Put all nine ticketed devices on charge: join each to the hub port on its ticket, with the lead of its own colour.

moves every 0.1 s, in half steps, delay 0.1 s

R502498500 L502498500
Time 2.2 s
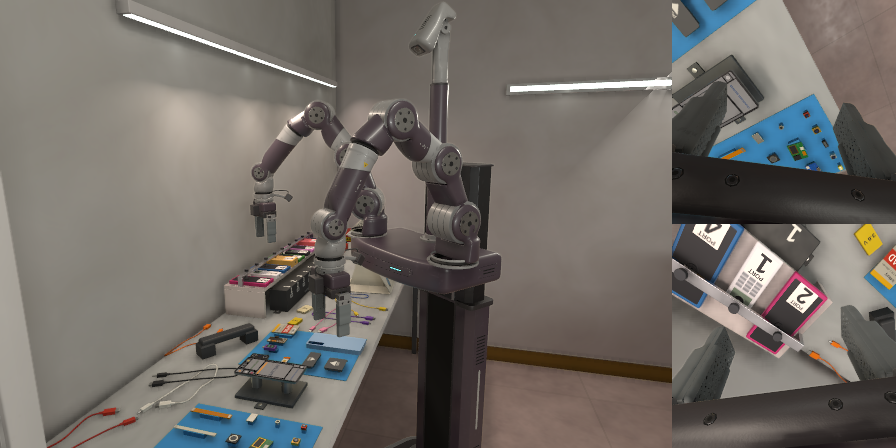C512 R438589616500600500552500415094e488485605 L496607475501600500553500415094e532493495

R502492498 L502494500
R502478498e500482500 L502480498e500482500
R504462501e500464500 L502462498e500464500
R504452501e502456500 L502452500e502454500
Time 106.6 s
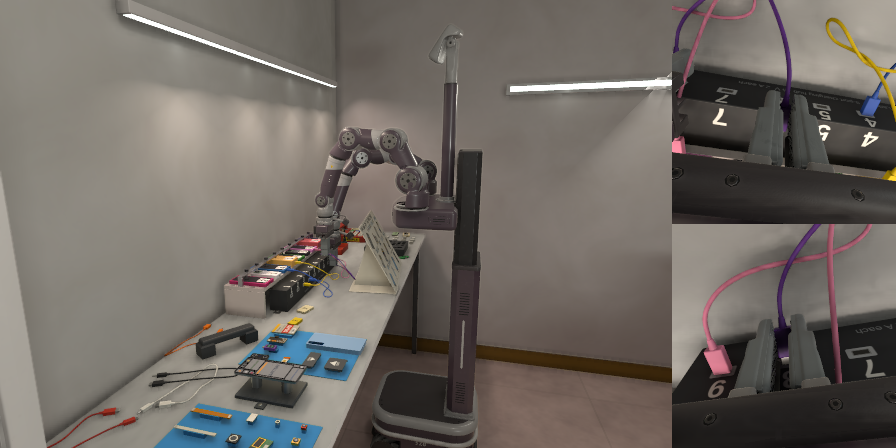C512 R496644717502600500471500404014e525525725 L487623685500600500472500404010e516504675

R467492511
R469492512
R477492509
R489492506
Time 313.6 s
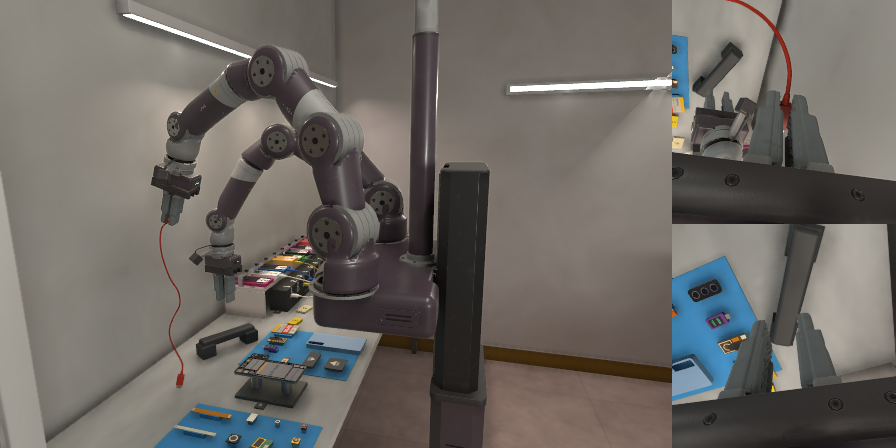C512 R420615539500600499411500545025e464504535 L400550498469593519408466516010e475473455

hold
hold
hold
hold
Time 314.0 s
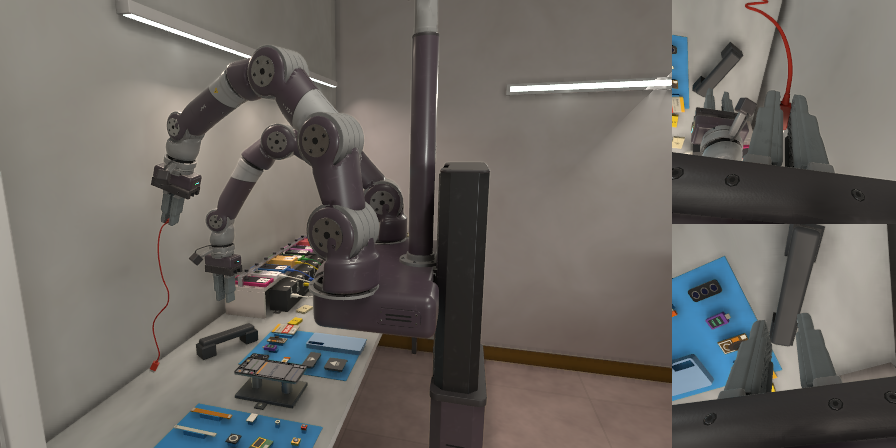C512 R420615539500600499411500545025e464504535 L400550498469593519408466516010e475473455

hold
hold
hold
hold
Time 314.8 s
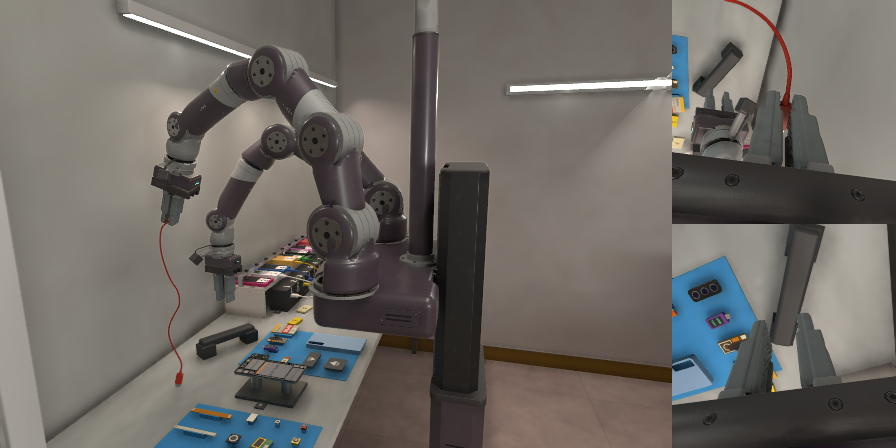C512 R420615539500600499411500545025e464504535 L400550498469593519408466516010e475473455

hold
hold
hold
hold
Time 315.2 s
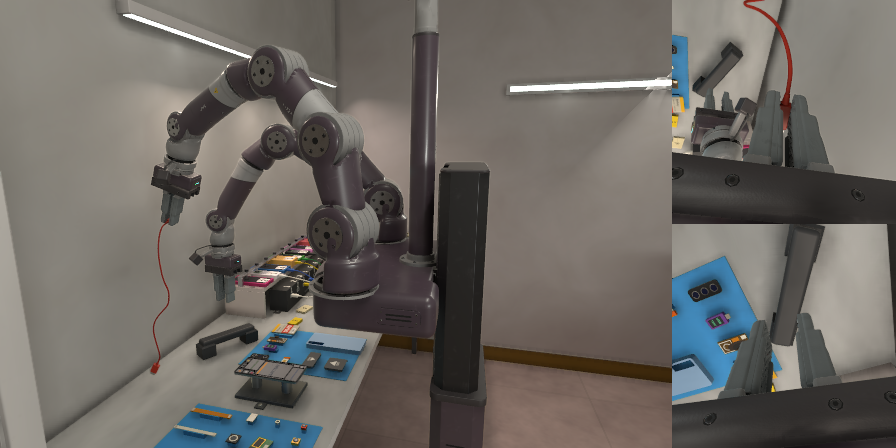C512 R420615539500600499411500545025e464504535 L400550498469593519408466516010e475473455

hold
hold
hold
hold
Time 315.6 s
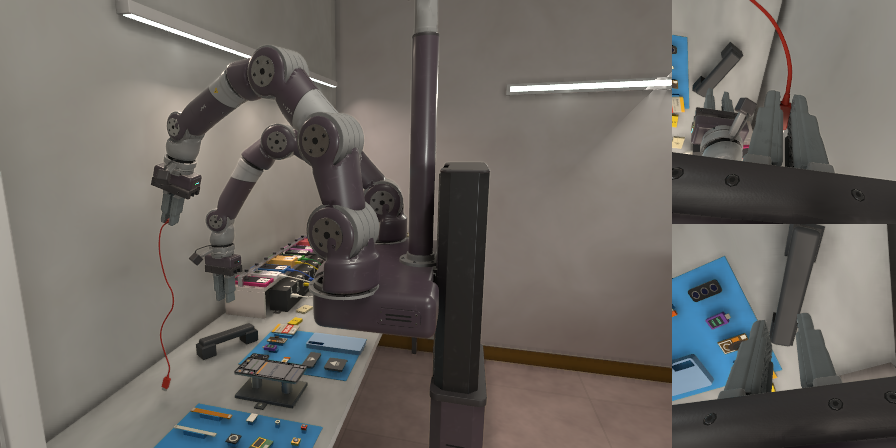C512 R420615539500600499411500545025e464504535 L400550498469593519408466516010e475473455

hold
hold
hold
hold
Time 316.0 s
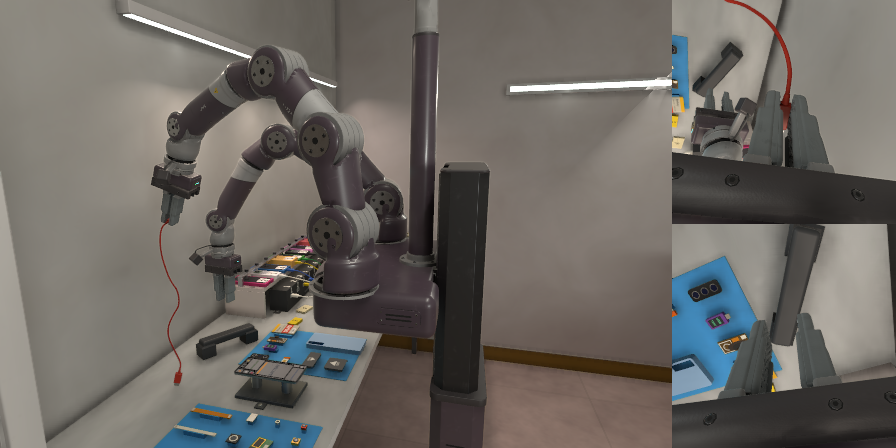C512 R420615539500600499411500545025e464504535 L400550498469593519408466516010e475473455

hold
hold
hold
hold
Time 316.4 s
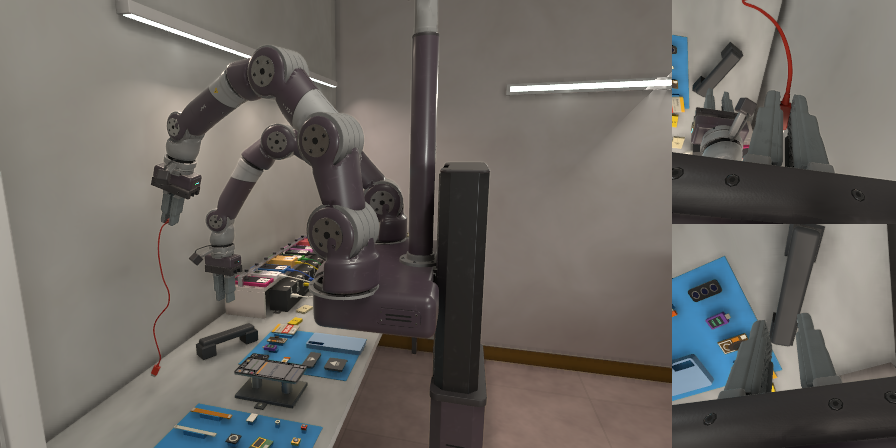C512 R420615539500600499411500545025e464504535 L400550498469593519408466516010e475473455

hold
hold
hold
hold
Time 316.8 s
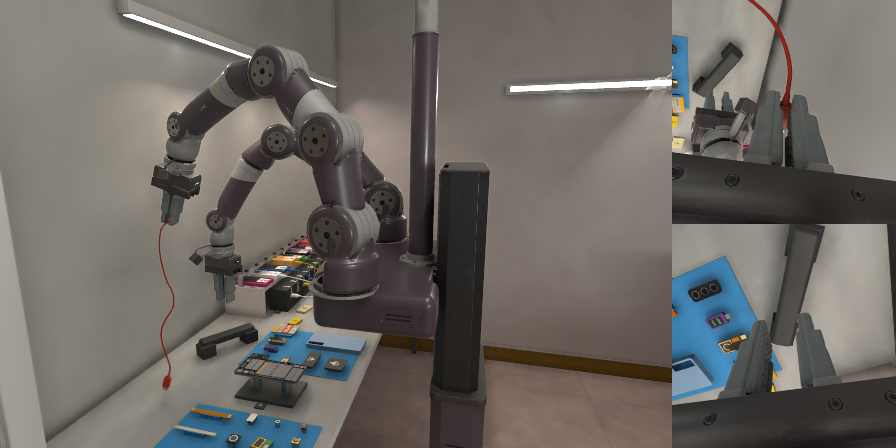C512 R420615539500600499411500545025e464504535 L400550498469593519408466516010e475473455

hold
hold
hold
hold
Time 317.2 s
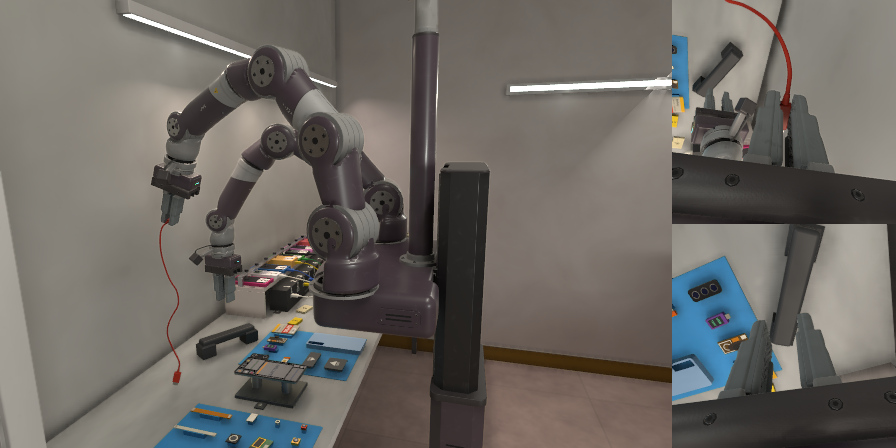C512 R420615539500600499411500545025e464504535 L400550498469593519408466516010e475473455

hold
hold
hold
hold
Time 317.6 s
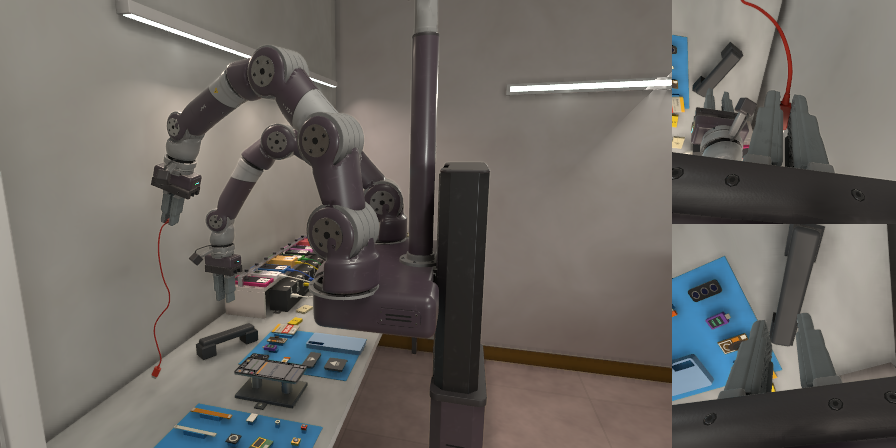C512 R420615539500600499411500545025e464504535 L400550498469593519408466516010e475473455

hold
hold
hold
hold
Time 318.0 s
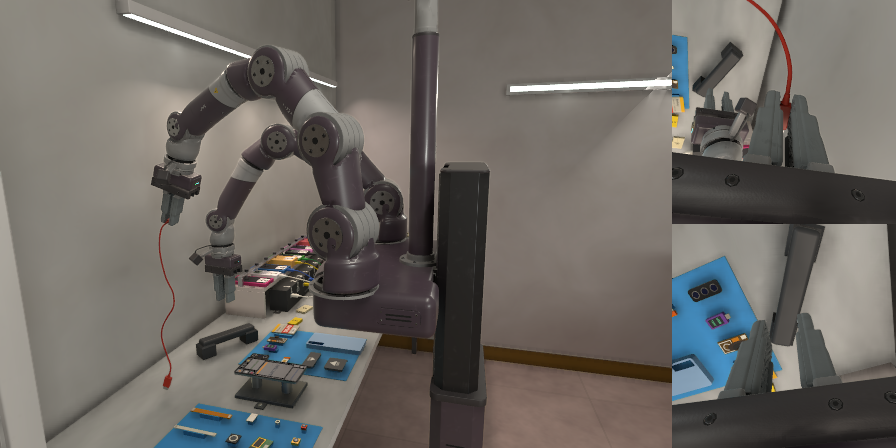C512 R420615539500600499411500545025e464504535 L400550498469593519408466516010e475473455

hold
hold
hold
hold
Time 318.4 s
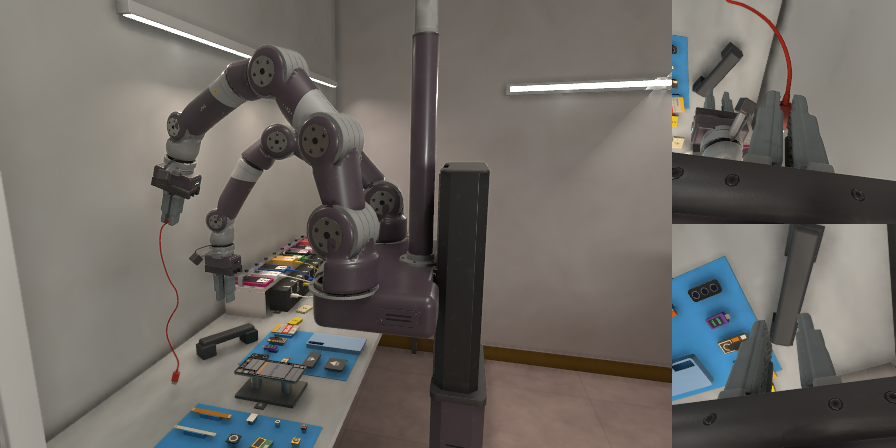C512 R420615539500600499411500545025e464504535 L400550498469593519408466516010e475473455

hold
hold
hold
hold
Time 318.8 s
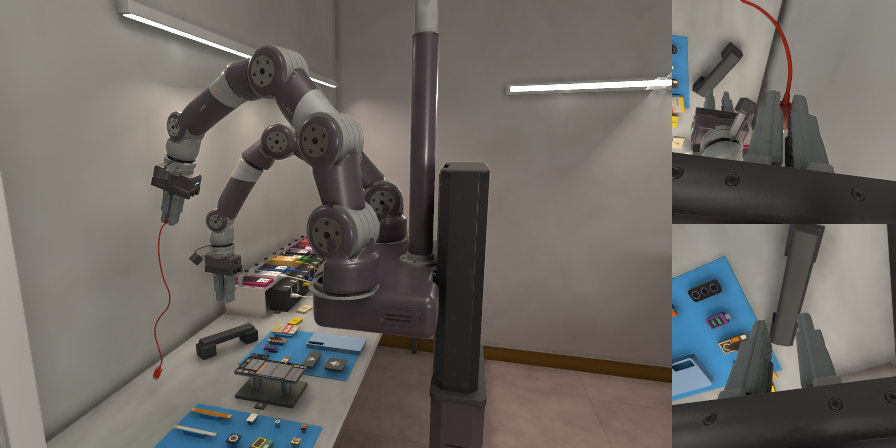C512 R420615539500600499411500545025e464504535 L400550498469593519408466516010e475473455

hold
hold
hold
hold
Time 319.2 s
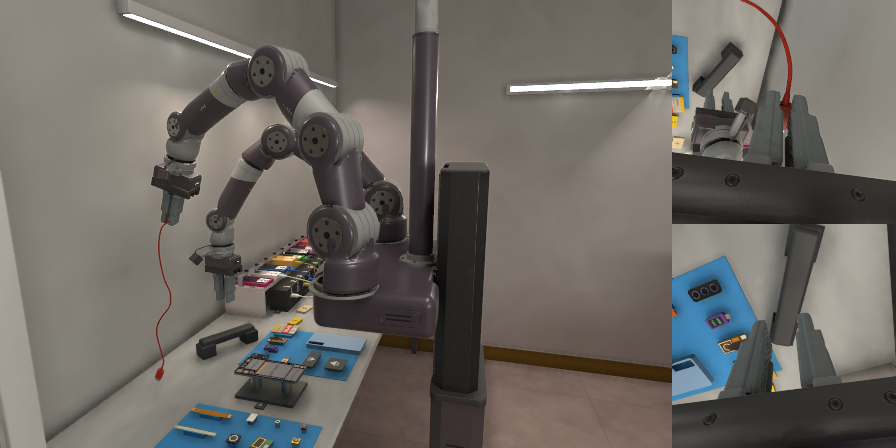C512 R420615539500600499411500545025e464504535 L400550498469593519408466516010e475473455

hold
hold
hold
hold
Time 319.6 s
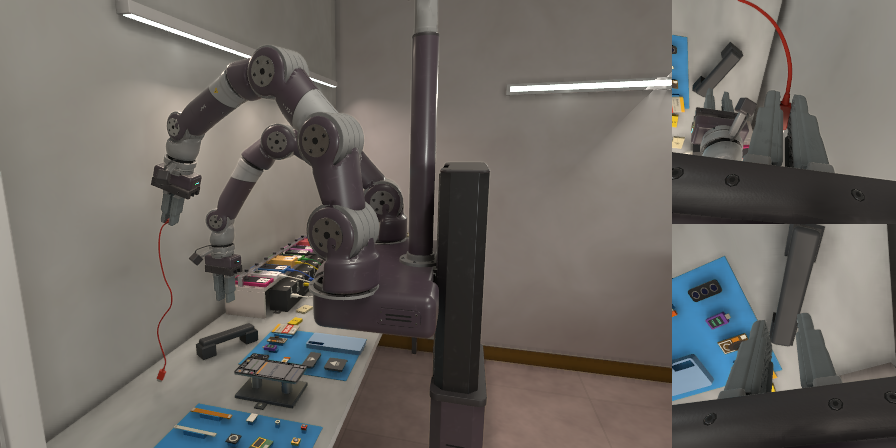C512 R420615539500600499411500545025e464504535 L400550498469593519408466516010e475473455

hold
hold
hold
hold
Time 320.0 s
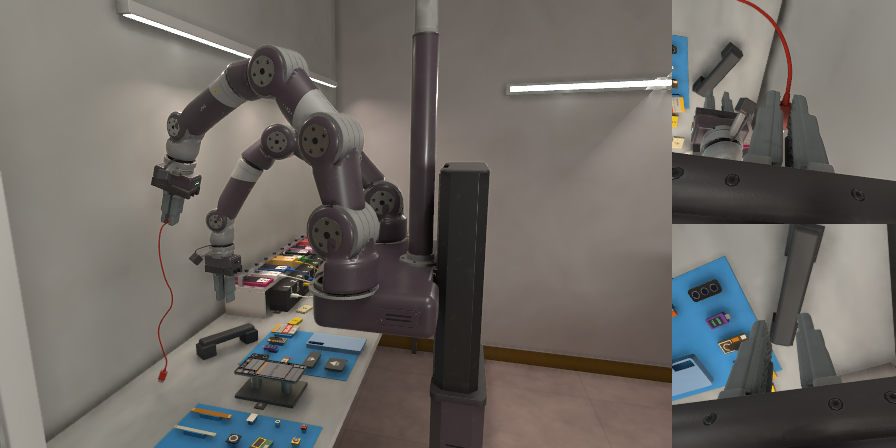C512 R420615539500600499411500545025e464504535 L400550498469593519408466516010e475473455

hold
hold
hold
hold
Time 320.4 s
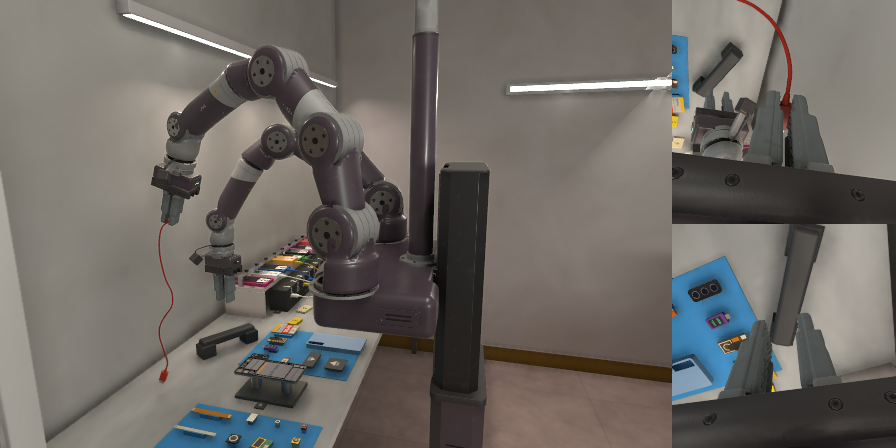C512 R420615539500600499411500545025e464504535 L400550498469593519408466516010e475473455

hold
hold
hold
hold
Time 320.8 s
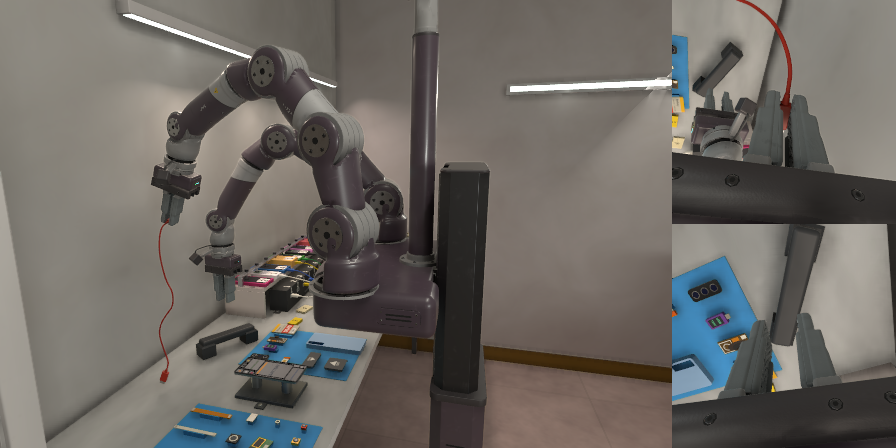C512 R420615539500600499411500545025e464504535 L400550498469593519408466516010e475473455

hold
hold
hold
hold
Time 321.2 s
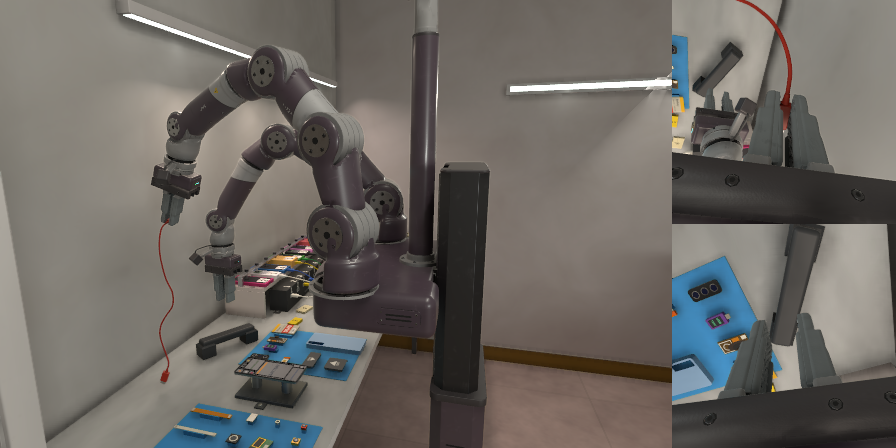C512 R420615539500600499411500545025e464504535 L400550498469593519408466516010e475473455

R509498514500494500500 L499496512507496522500
R514498528500490500500 L497492524513494546500
R519498535500488500500 L500488529515494554500
R527498553500480500500 L510490539513498536500
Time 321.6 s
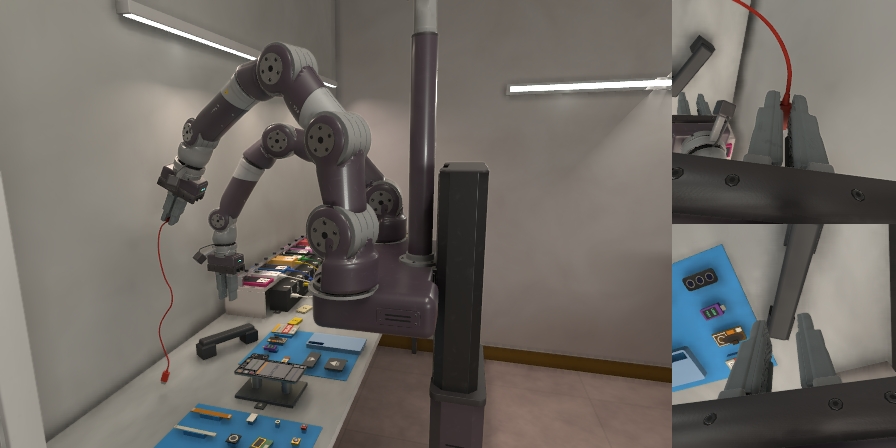C512 R422615543500600499409501541025e465504537 L399549501449583522417446511010e479472454

R535498575500472500500 L516496547508502510500
R536500581500470500500 L514500548505502497500
R532500577502472500500 L514502548504502493500
R528498559502478500500 L515500546502502492500
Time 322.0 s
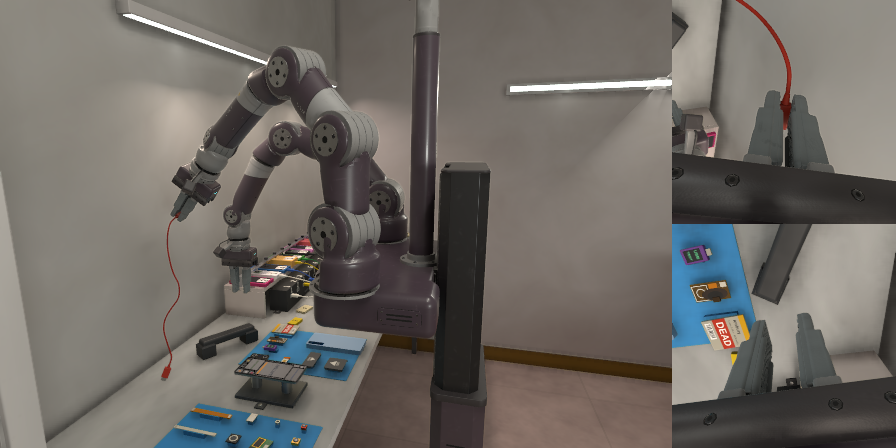C512 R429615559500600499402500522025e468502546 L401549511442577526421439508010e482473455

R522498540502486498500 L517496545502502492500
R514498521502492498500 L517498543504502493500
L515500542503502495500
L515500544501502494500
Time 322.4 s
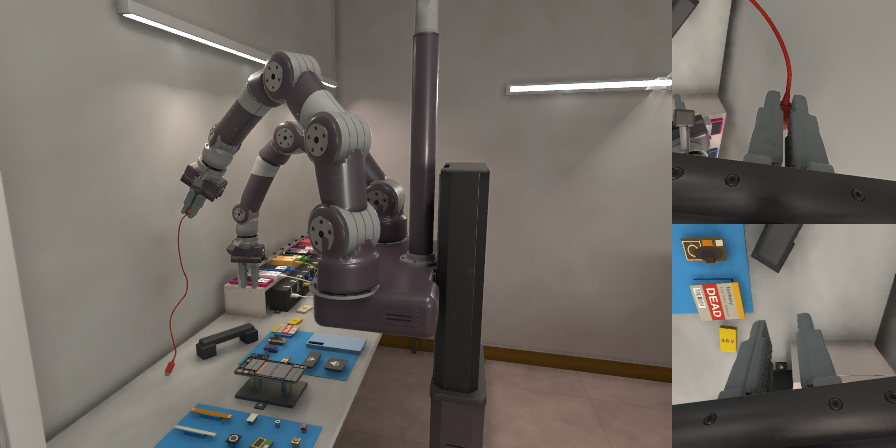C512 R432615567500600500401500512025e470502551 L404549521447580528418443508010e480474460

L515500544502502492500
L512522529500502492500
L507554508498502491500
R500498498 L504574480492502490500
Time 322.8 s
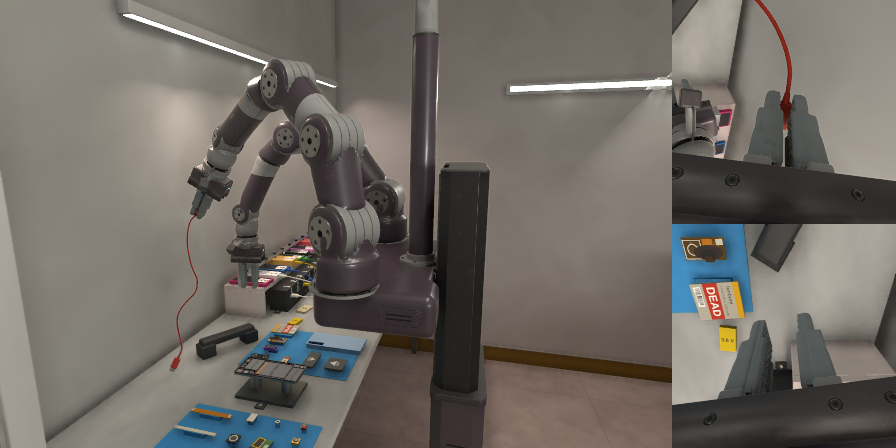C512 R432616567500600500401501512025e470502551 L406553529452583528415448509010e478477466

L501578457486500487500
L499576438485500482500
L499570428483500482500
L500564426483502484500
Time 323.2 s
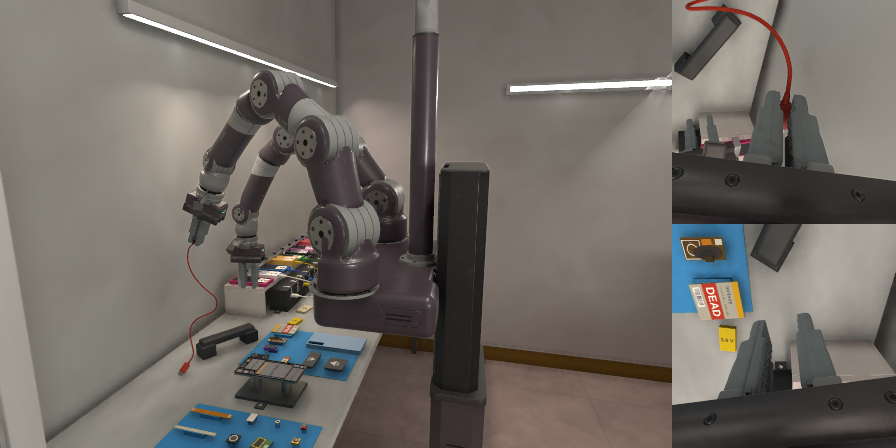C512 R432616567501600500401501512025e470502551 L406570520463590521410459514010e472481468

L504566427485502484500
L506568428485504484500
L505568429485506482500
L507568432487506483500
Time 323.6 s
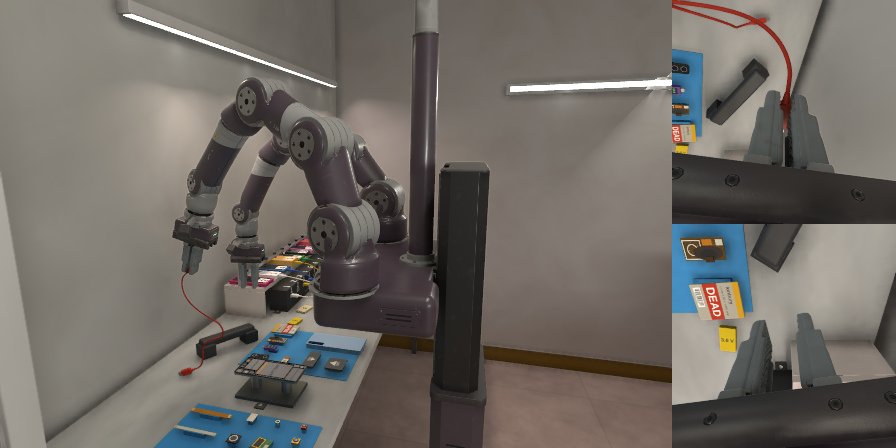C512 R432615567500600500401501512025e470502551 L407585504475596511406473520010e466485467

R500498500 L506570434489506483500
L508570434491508486500
L508570436492508490500
L508574444495508493500
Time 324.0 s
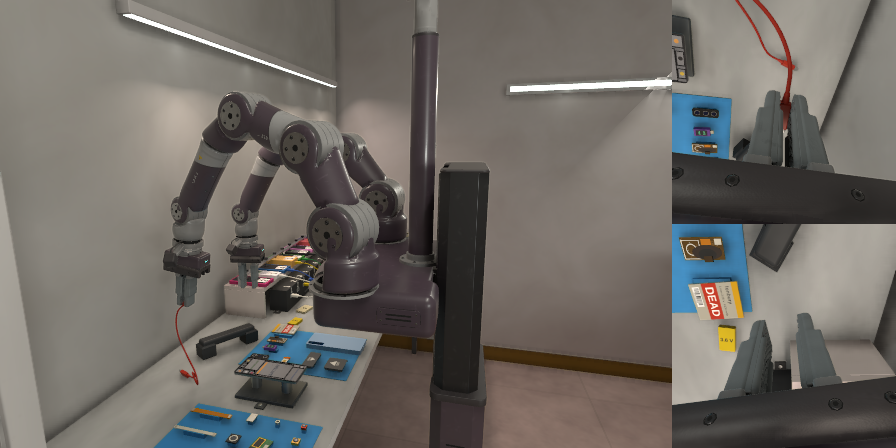C512 R432615567501600500401501512025e470502551 L408601490487599504405487527010e457491465

L511580451497508495500
R493502478500496500500 L512584462497508495500
R478510450500492500500 L517586471499510496500
R465516425500486500500 L517588477498510498500
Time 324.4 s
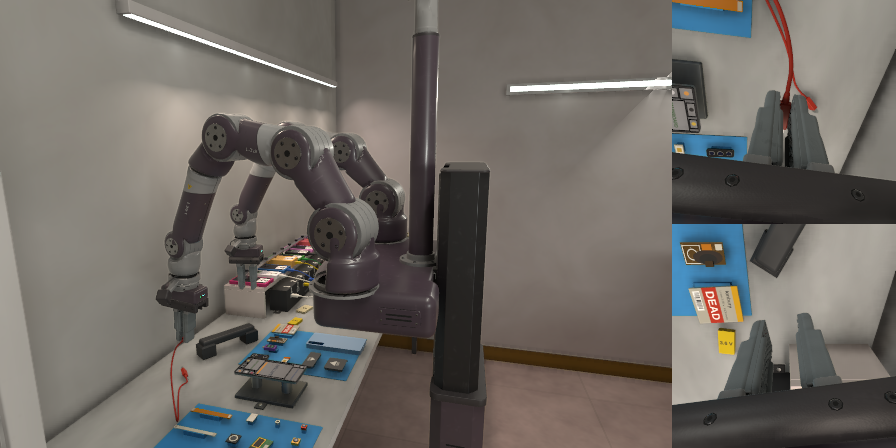C512 R430616564501600500401501510025e470502550 L410619481493600503406492534010e449501464

R457520407500484500500 L518588485498510498500
R454520400500484502500 L519588490498510498500
R452520400498482502500 L518584492498510498500
R455520404498482502500 L516566493499508496500
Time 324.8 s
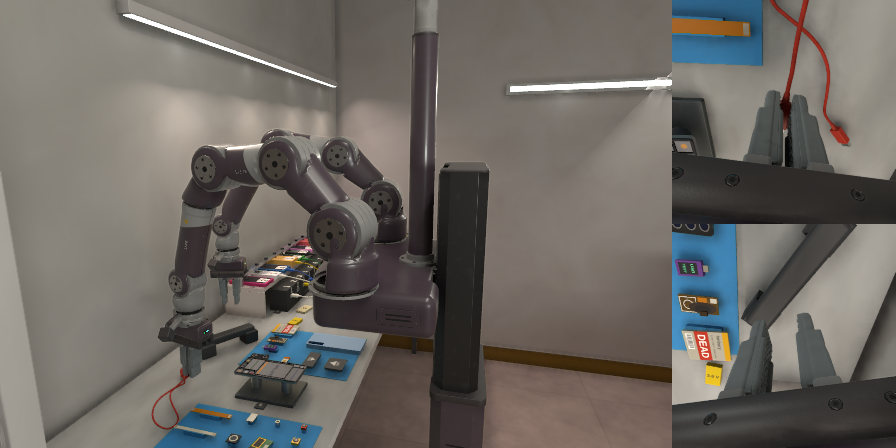C512 R421621544501600500400501498025e464507539 L414639478496600502409496541010e442516466

R460520411500484502500 L513546495499504496500
R467516427500488502500 L509526496498502498500
R479510448498490500500 L504508499498502498500
R488504473 L504498501498500498500
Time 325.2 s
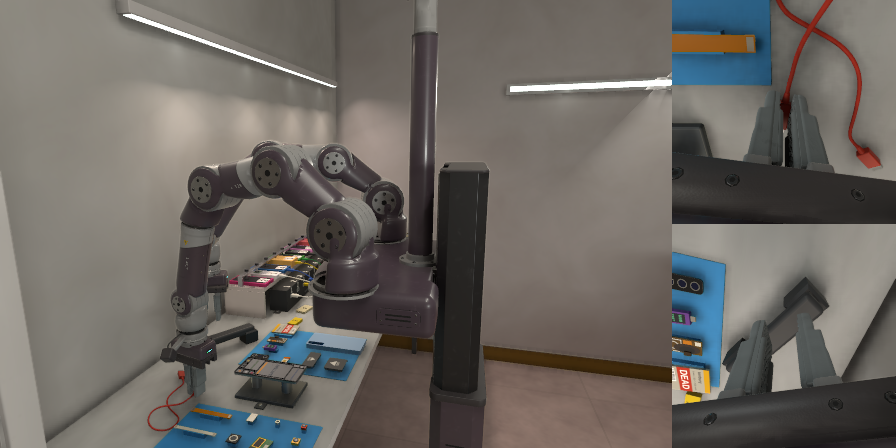C512 R412625527501600500401501487025e459515528 L416648477499600501410499544010e440526467

hold
R502498500500500502500
hold
R502498498
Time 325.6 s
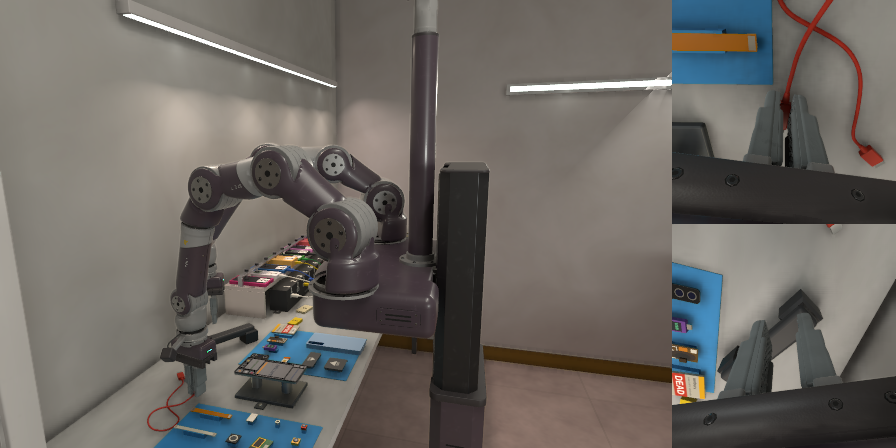C512 R411625525501600500401501486025e458516526 L416648477500600500410500544010e439526467

hold
hold
hold
hold
R493506486500494500500 L499468494
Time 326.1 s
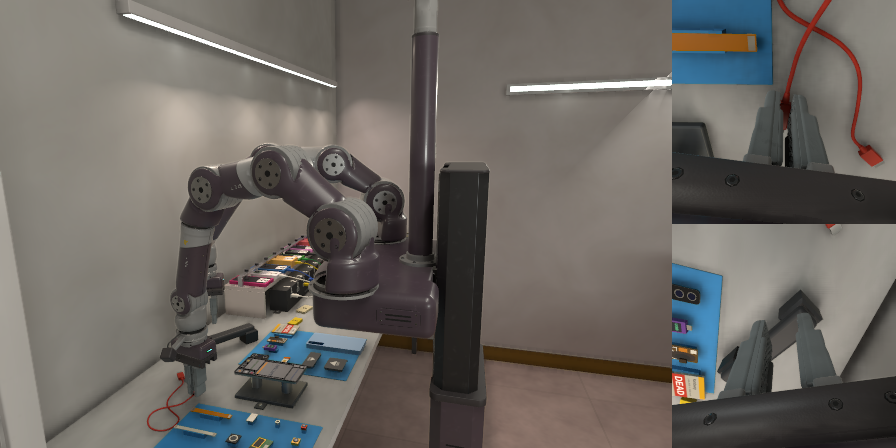C512 R411625524501600500401501486025e458516526 L416648477500600500410500544010e439526467

R484516472500486500500 L499436487
R476526458500478500500 L497412477498500498500
R470530449500474502500 L495410464
R467532446500472502500 L494460452
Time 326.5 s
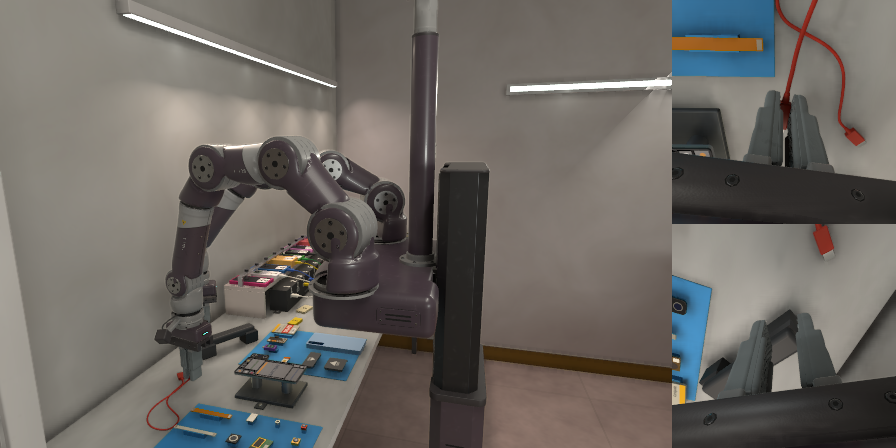C512 R407630518501600500403501474025e456522522 L415634474500600500410500544010e442515464

R468532448500474502500 L492522443
R471530455500476502500 L493564449
R475524464500480500500 L494576462
R483516474500486500500 L499564475
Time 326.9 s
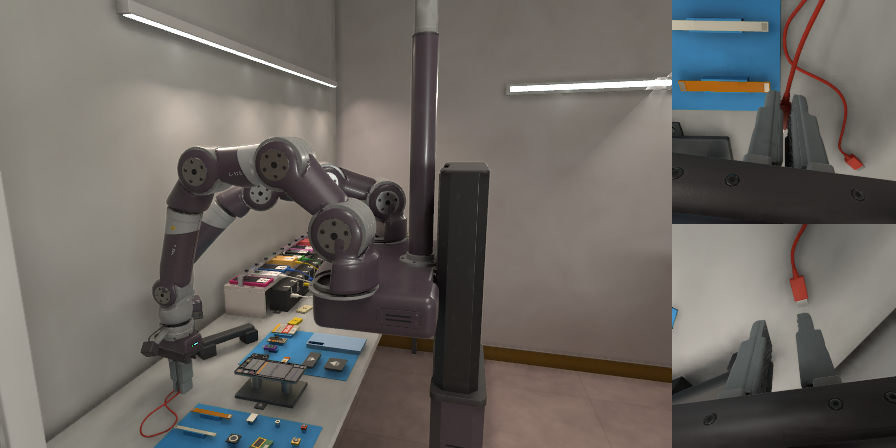C512 R400637507501600500410501456025e453534516 L413640463501600500410501544010e439516457

R491510484500490502500 L501542484
R498502491 L504520493
hold
L502498500
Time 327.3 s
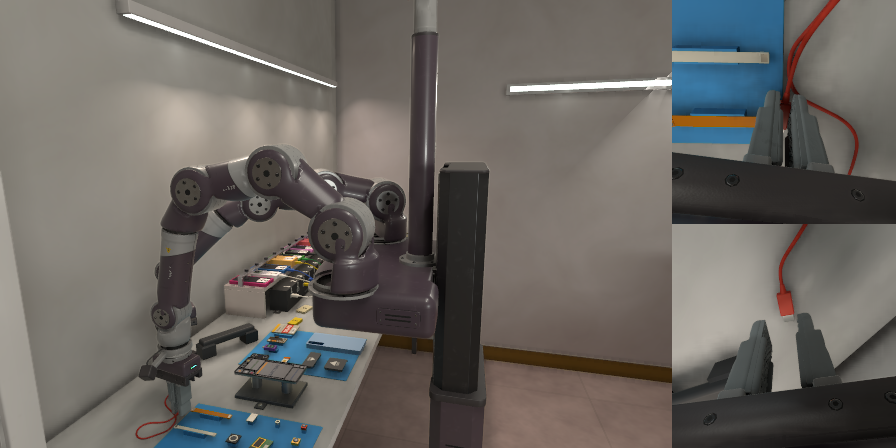C512 R398639503501600500413501451025e453540513 L413648460501600500410501544010e436525455

hold
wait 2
R503498503
hold
R503498503
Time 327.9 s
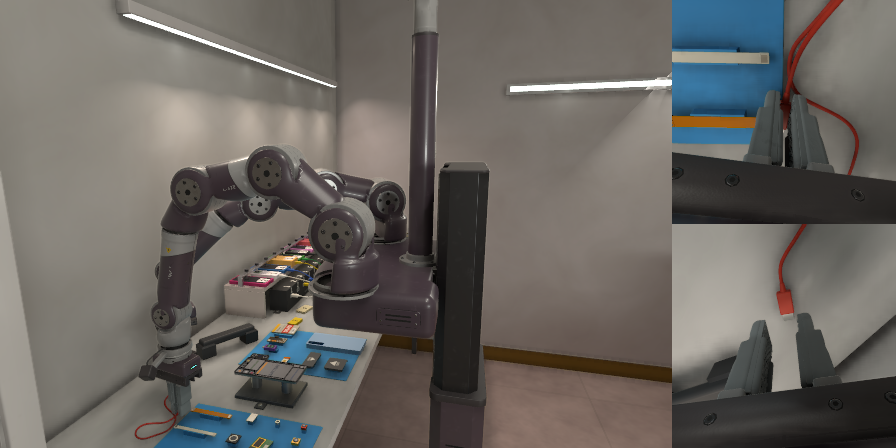C512 R398639504501600500413501451025e453540514 L413648460501600500410501544010e436525455

hold
hold
hold
R506520491
R510542484
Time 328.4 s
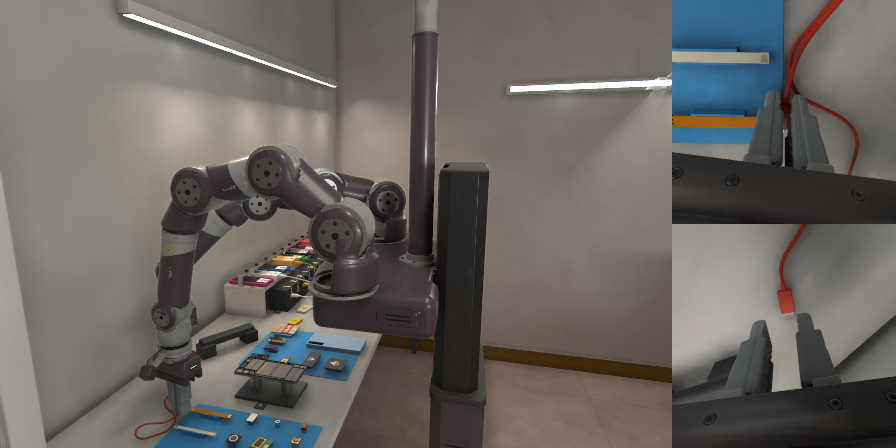C512 R398639504501600500413501451025e453540514 L413648460501600500410501544010e436525455

R507550485
R506548491
R505540497
R502528500
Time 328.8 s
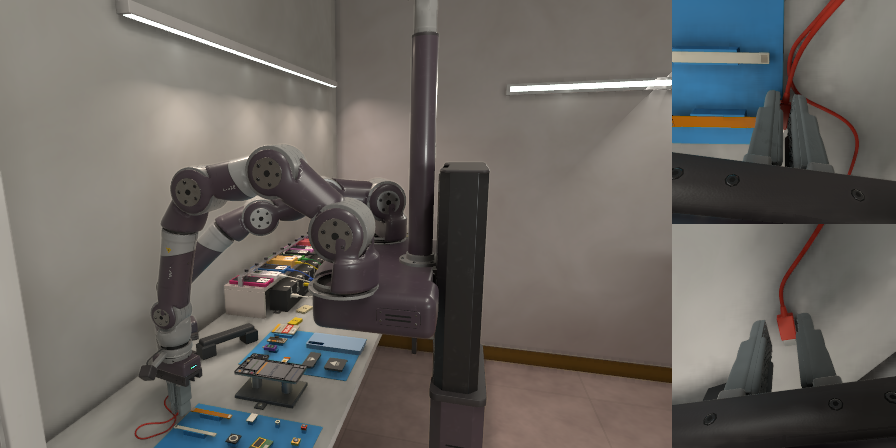C512 R399649501501600501413501451025e453550512 L413648459501600500410501544010e436525455

R502516500
R504510501
hold
hold
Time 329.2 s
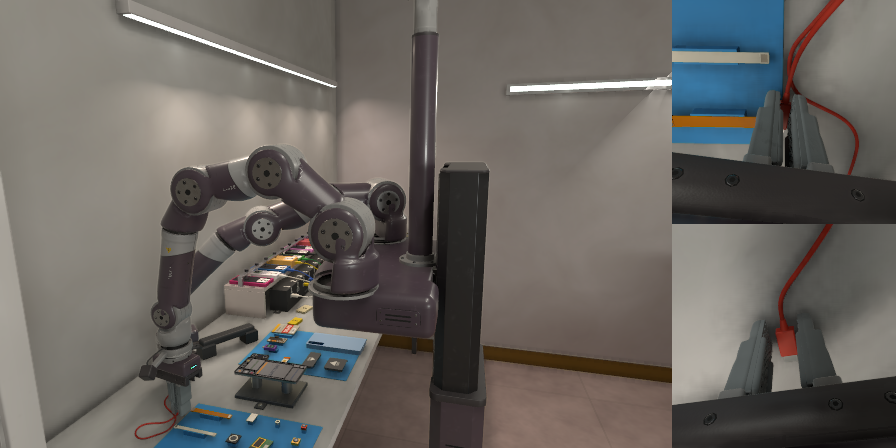C512 R399654501501600500413501451025e454555512 L413648460501600500410501544010e436525455

hold
R504502501500500500475
hold
hold
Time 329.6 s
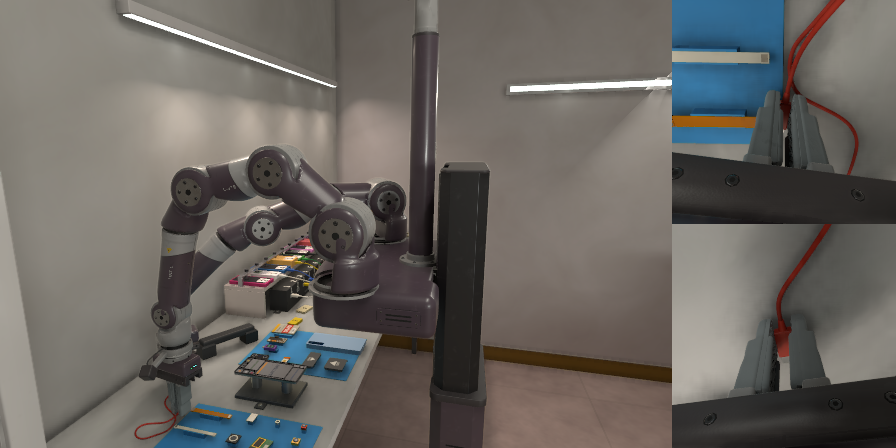C512 R399654501500600500413500451015e454555512 L413648460501600500410501544010e436525455

hold
R504486501 L498482502
R504458501 L493452503
R503424503 L486426507
R507400508 L477408511500498500500
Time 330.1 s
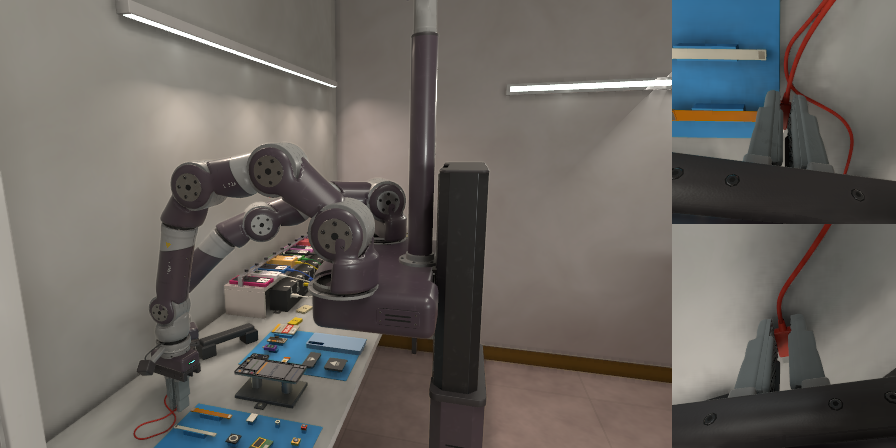C512 R399650501500600500413500451014e453550512 L412644460500600500410500544010e437521454

R511392517498496498500 L475398513500492500500
R514394528498490498500 L479394514500480500500
R519398537500488498500 L487400524500470498500
R523400544502488498500 L493412543500466498500
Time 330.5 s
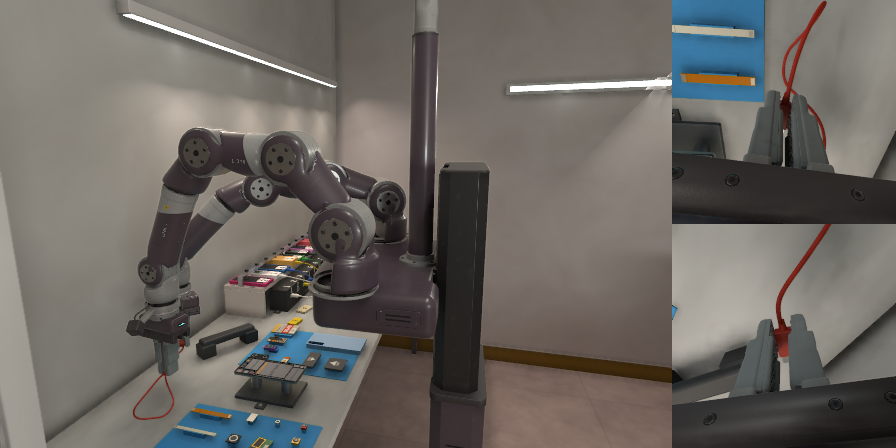C512 R400629504500600499415500448014e455528514 L407623462499600500407499537010e442506454

R536410553500486498500 L505428562500460498500
R550424560500480498500 L522444576500454498500
R564438565500476498500 L537458582500448500500
R573448567500476498500 L545468584500446500500
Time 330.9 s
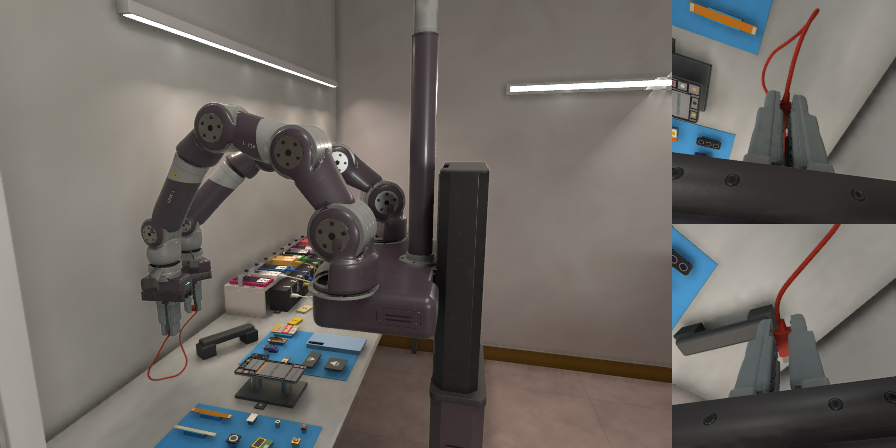C512 R407610514500600500421500438014e461508520 L407607474500600500400500508010e449496459

R582460567500476498500 L550476582500446498500
R586470566502476498500 L552482581502446498500
R586480564502476498500 L554490581502446498500
R588488564500474498500 L554494583502446498500
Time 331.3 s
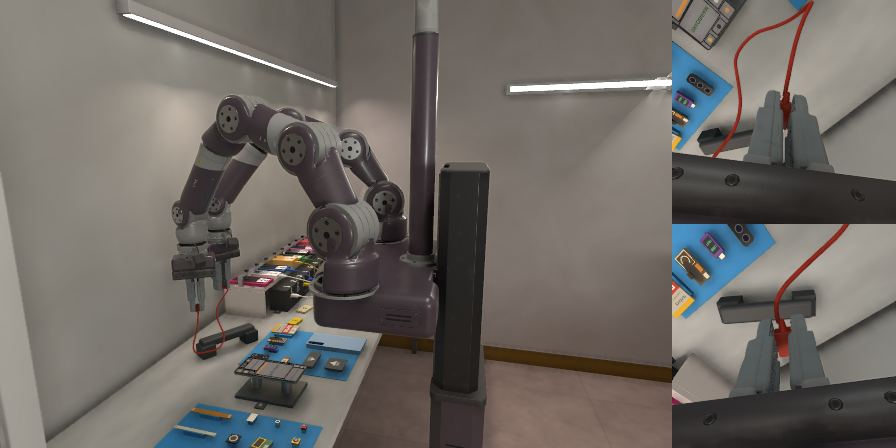C512 R424601529499600500434499425014e472493528 L417601492500600499405500468010e457492468

R590496565500474498500 L554498583500444500500
R590504565502476498500 L555504584500444500500
R591510563502476498500 L554510583502446498500
R589516562500476498500 L552514581502446498500
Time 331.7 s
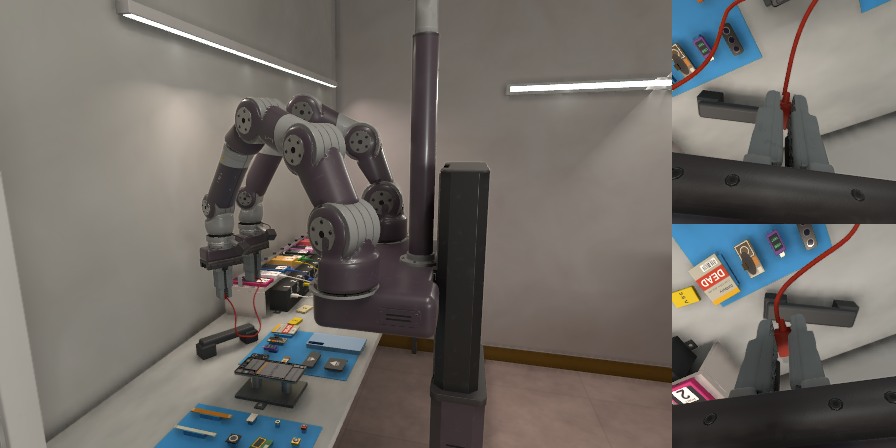C512 R443601543499600500449499414014e482486536 L428601510500600499427499432010e463493478

R585520559500476498500 L551518577502448498500
R578524556502478498500 L546520571502452500500
R564522547502482498500 L536518559502460500500
R546516533502486498500 L526516542502470500500
